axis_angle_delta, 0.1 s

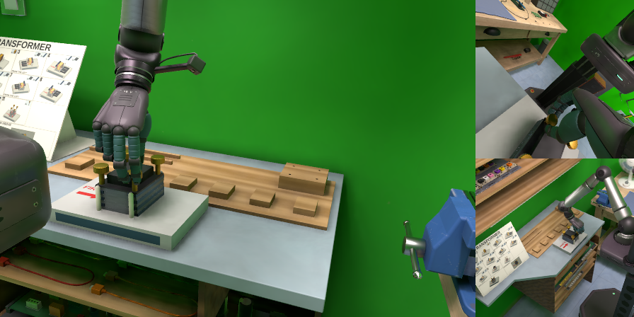R 408 0 109, 0 -1 -100, -96 -27 0, 19, tips 15 29 126, 24 63 126, 7 63 127, -10 40 66, -22 39 60. Base. Camera -103 -341 361, 89 29 -34, 33 -94 6

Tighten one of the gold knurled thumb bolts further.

position: 0.0 0.0 -0.1; gripper: 0.2; thumb: 0.3 2.8 -1.2; index: -0.3 -1.4 -0.6; middle: -0.1 -1.4 -0.8; ring: 0.0 0.0 -0.3; little: 0.1 0.0 -0.2
base: 0.0 0.0 0.0
